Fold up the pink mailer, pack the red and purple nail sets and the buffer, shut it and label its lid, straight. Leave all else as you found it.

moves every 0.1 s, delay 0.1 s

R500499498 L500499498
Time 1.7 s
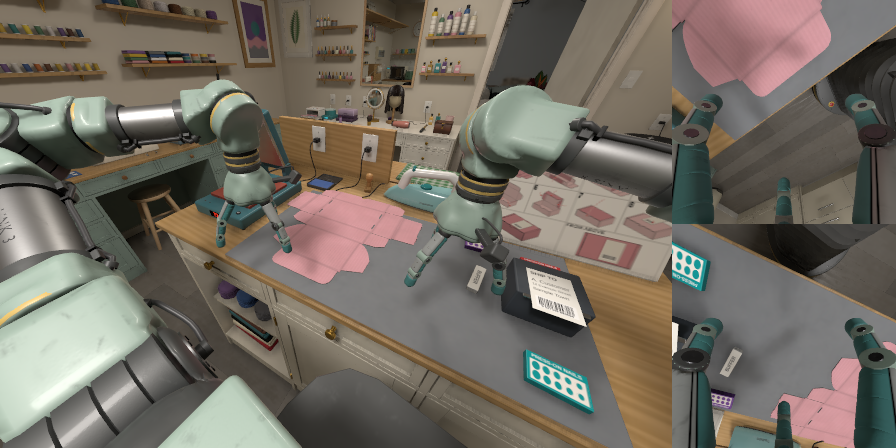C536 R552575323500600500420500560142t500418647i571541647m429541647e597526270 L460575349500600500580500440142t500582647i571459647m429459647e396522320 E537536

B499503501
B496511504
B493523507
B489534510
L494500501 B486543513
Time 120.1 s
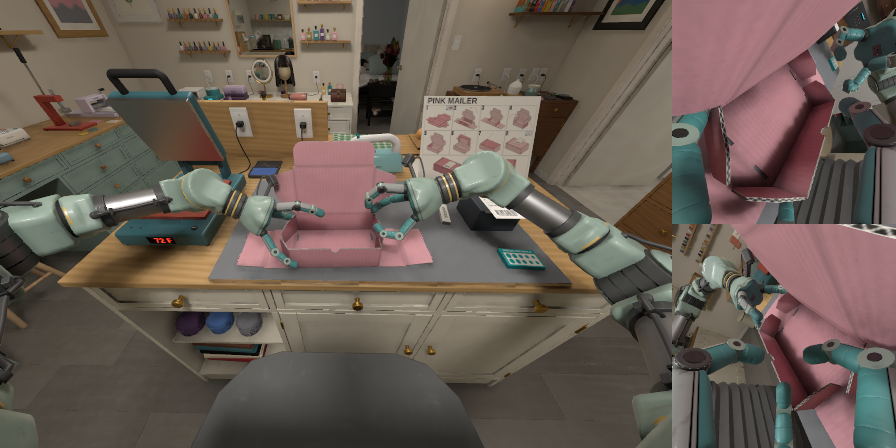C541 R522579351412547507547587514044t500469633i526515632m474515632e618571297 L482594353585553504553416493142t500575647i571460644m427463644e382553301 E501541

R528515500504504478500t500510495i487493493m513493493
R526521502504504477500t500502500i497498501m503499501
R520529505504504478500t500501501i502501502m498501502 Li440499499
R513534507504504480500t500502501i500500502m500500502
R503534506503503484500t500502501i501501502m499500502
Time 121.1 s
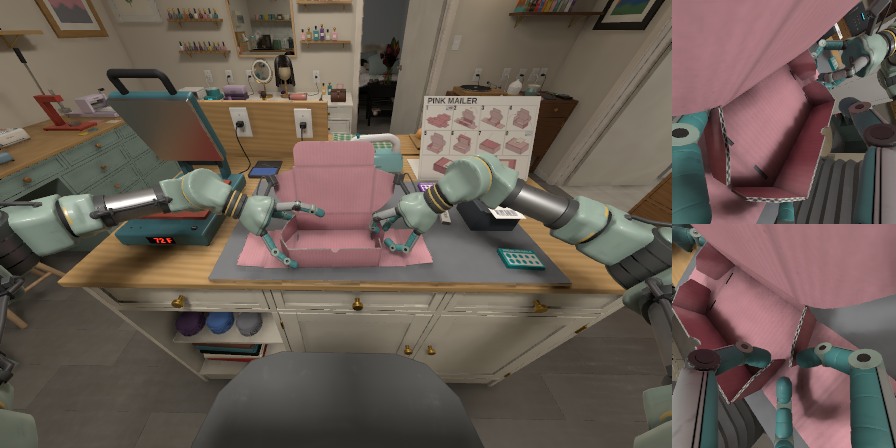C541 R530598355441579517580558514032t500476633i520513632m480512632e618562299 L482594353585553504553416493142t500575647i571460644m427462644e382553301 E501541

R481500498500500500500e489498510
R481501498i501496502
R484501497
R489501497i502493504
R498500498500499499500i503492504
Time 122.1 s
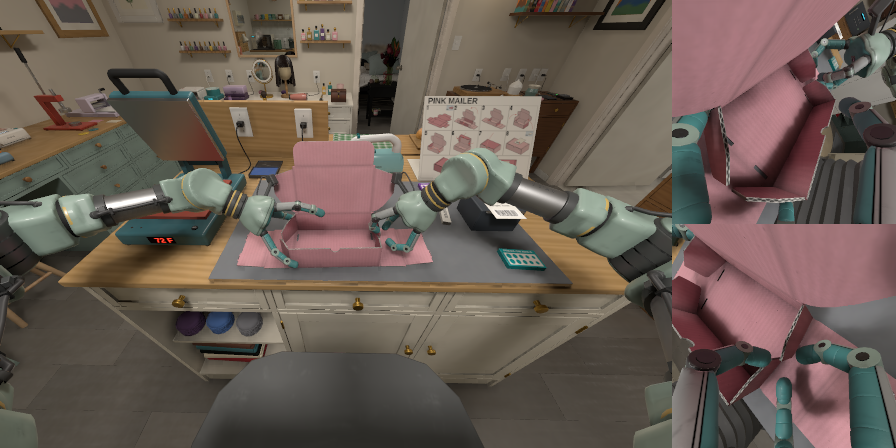C541 R533597355447583518585551512032t500476633i522510634m479512633e617558300 L482594353585553504553416493142t500575647i571459644m427463644e382553301 E501541

R545496500488502484500i498502499
R544497500486502483500
R544502500486502482500
R545507500488501483500
R539511499492501486500
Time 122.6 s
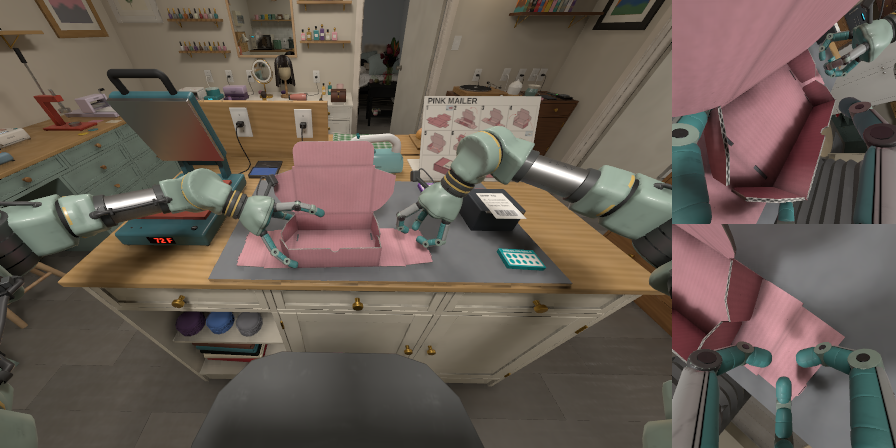C541 R552598354468594505595532503030t500477633i520511633m480511633e618549299 L482594353585553505553416493142t500575647i571459644m427462644e382553301 E501541

R531511499496500490500
R519508499499500494500
hold
R503501500
hold
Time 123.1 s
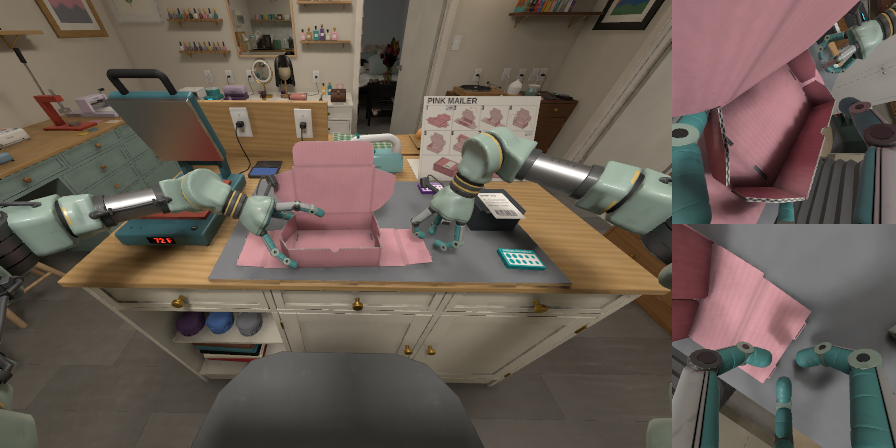C541 R562601354478598500598522501030t500477633i520511633m480511633e618546299 L482593353585553505553416493142t500575647i571459644m427462644e382553301 E501541

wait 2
R499505500500500498500
R498510500500500497500
R497516500
R497517500500500498500
R496515500500500498500
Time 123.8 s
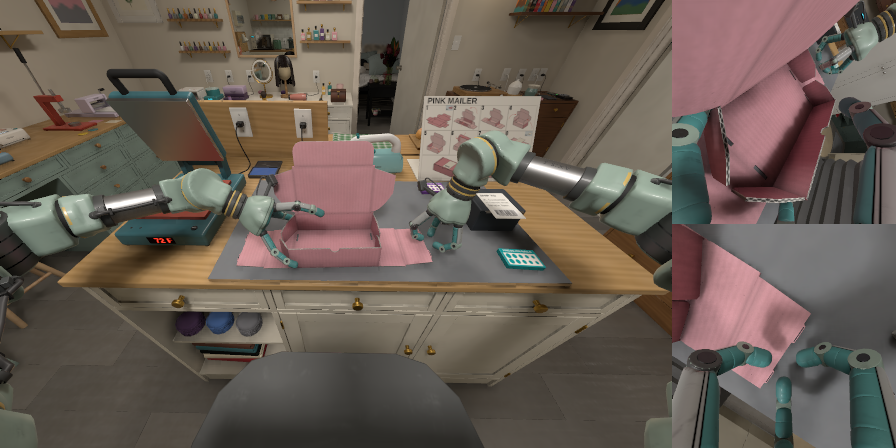C541 R561604354481598500598519501030t500477633i520511633m480511633e617547300 L482594353585553505553416493142t500575647i571459644m427462644e382553301 E501541

R494510500
R492504500
R491502499
hold
R495501499500499501500
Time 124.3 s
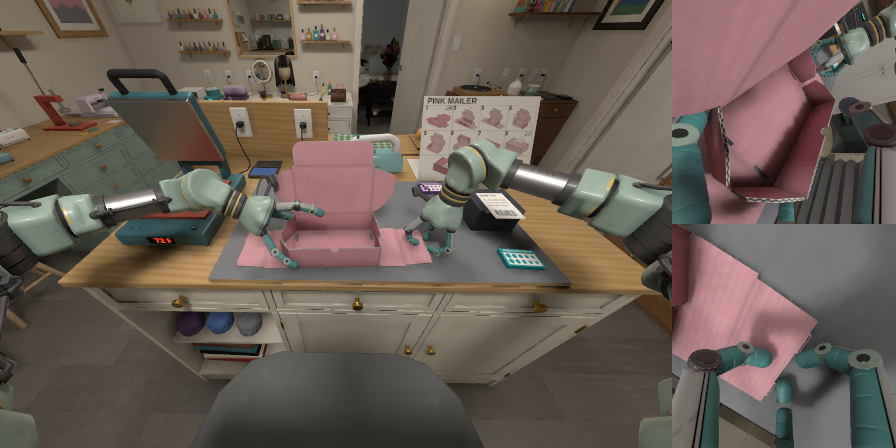C541 R559608355483598500598517501030t500477633i519512632m480512632e615549301 L481594353585553505553416493142t500575647i571459644m427462644e382553301 E501541

R497499499500499505500i501498501
R497496499500499510500
R497493499499500516500i502496501
R496490499499500519500t500499500i503496501m498500501
R496488499499500522500
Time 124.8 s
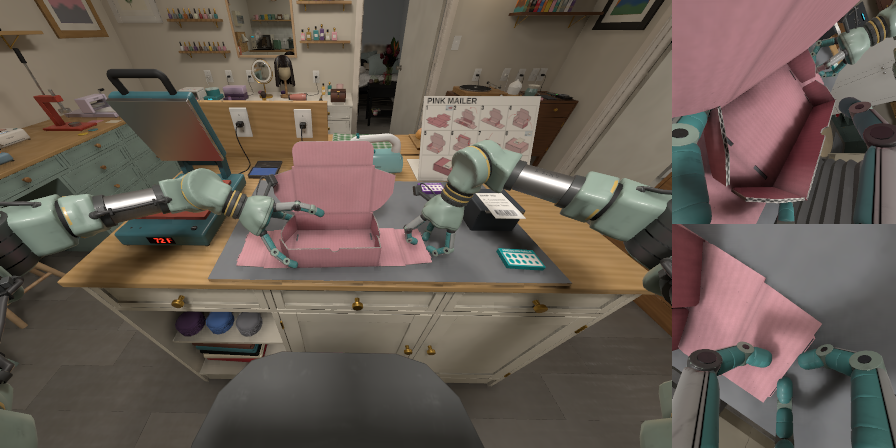C541 R558607355475597500597525501031t500477633i519515633m481513632e617550300 L481594353585553505553416493142t500575647i571459644m427462644e382553301 E501541

R494487498500499523500t500497500i505496501m495500501
R492486499500499523500i506496501
R489486499500499523500t500496500i508496501m493500500
R484487498499499523500t500496500i510497501m490500500
R479488498499499523500i511497502
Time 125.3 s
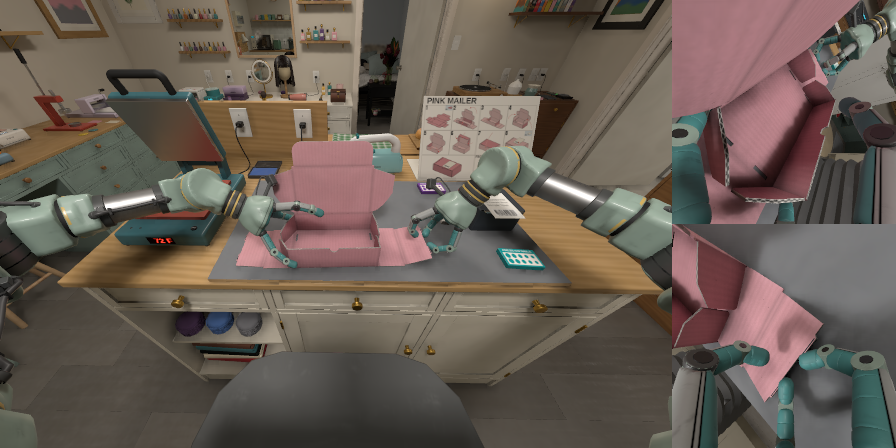C541 R557602355447585500585553501035t500474633i520516632m480515632e622557294 L481593353584554505554416493142t500575647i571459644m427462644e381553301 E501541

R476491498499499521500t500496500i514498503m487501502
R477494499500500518500i513499503m489501502 Lm562497499
R487494500
Ri504499500m497501500 Lm562497499
R497497499500500503500i501498500m501500500
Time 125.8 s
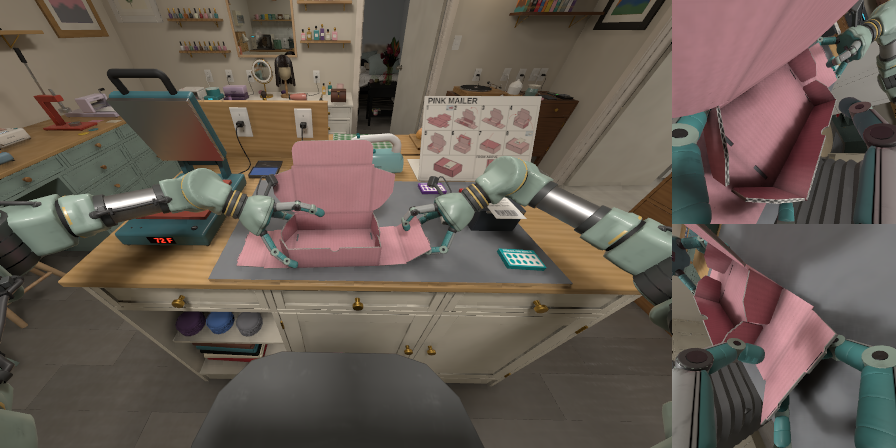C541 R549599355427568499568573501054t500469633i533515634m466516633e624564292 L482593353585553505553416493142t500575647i571459644m427462644e382553301 E501541

Ri500498500m502500500
Ri498498500m503499500 Li440501500
Ri497498499m504499499
R498500499500499502500t500498502i498499502m502500502
R497501499500499505500i498499502m502500502
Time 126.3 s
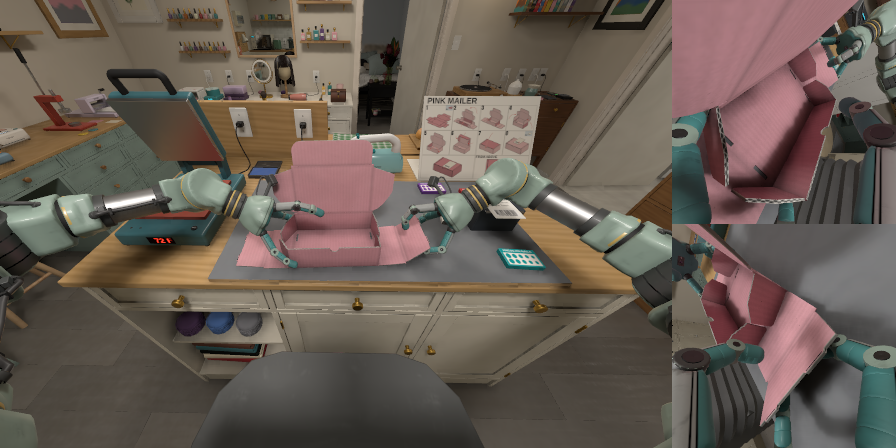C541 R549598355425566499566575501054t500468633i533516633m468517633e624564292 L481593353584553505554416493142t500575647i571458644m427462644e382553301 E501541

R494502499500499509500t500496505i500501506m499502506
R491502500500500513500m499502505
R488500500500500513500t500496505i503502507m496503508
R486498499500500511500i503500505m496501506
R483495498501499508500t500495505i505501507m494502507
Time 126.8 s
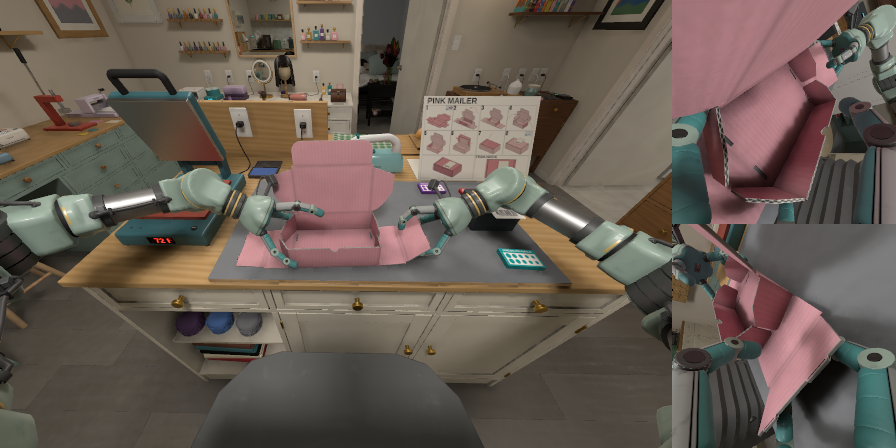C541 R546599355418557499557582501060t500464639i534520640m467521640e624569291 L481593353584553505554416493142t500575647i571458644m427462644e382553301 E501541

R481492496502499505500m496500505
R480487495504499502500t500495505i505499506m495500506
R481481494506500499500t500496504m496499504 Li440502500
R481477494507500498500t500495503i503498503m495500502
R479476493508500497500t500497501i502496501m498500500
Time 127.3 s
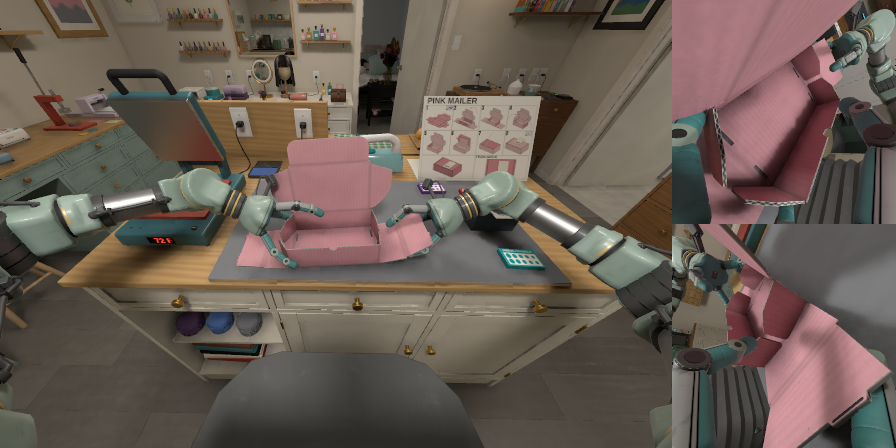C541 R540596354414552500552586504078t500457646i542526649m459524649e623571291 L481593353584553505554416493142t500575647i572458643m427462644e382553300 E501541

R477477493508500498500t500495500i503496500m498501498 Lm562497500
R475480493507500499500i501494499m500501497
R476484495506499500500i500492498
R478488496504499502500t500499500i498490498m500500498
R485490498502499504500i498491498m500500499 Lm561497499
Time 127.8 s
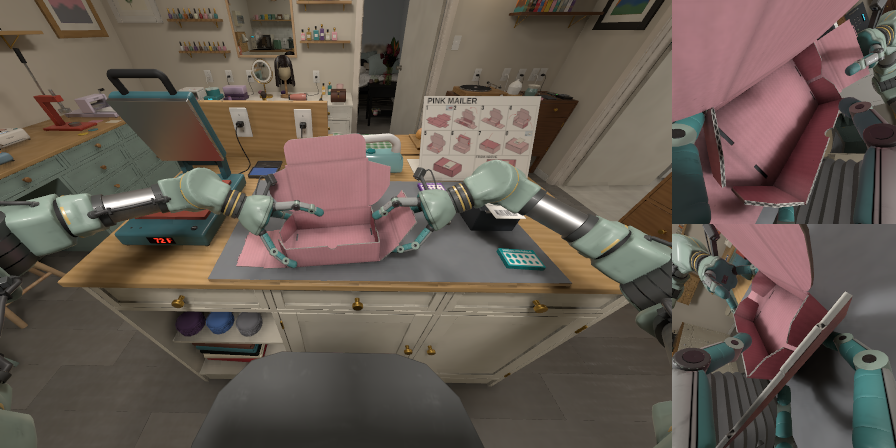C541 R531589352416554506554583511087t500451647i546529649m457525647e623568293 L481593353584553505554416493142t500575647i572457643m428462644e382553301 E501541

R490490498501498507500i498493498
R495489499500498511500t500505500i497498499m505497500 Li441504501
R497488499500497515500t500509499i491495499m511492499
R498489499500497518500t500512498i487492498m515489498 Li441505501
R497491499500497519500t500506499i491493499m511490499
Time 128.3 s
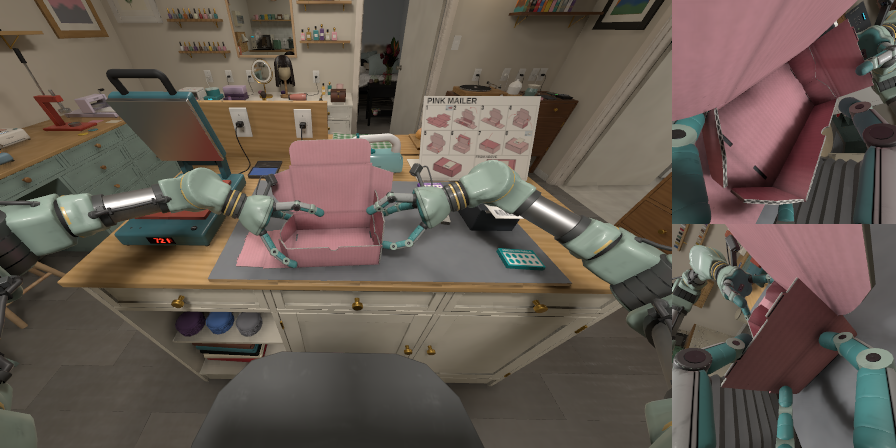C541 R528585352411545505545588513083t500454647i544527647m458528646e621571293 L481593353584554505554416493142t500575647i571457643m428462644e382553300 E501541

R496494499500498519500t500505499i493494499m509491499
R495497499500498517500t500503498m506493498 Li442506501
R494498499500498513500t500502498i498495500m503494498 Li442506502
R494499499500499509500t500500498m501496498
R493498499500499505500i500496501m501497499 Li442507502
